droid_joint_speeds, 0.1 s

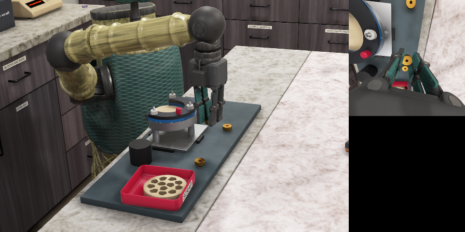R joints 123 16 75 58 120 103 -84, 872 -47 1140, 0 1 -100, 82 58 0, 21. Torso joints 432. Camera 2058 -535 1700, -87 29 -40, 34 94 -5

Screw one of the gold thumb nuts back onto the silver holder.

[0.05, 0.03, 0.27, -0.01, -0.14, 0.26, -1.90, 0.99, 0.000]
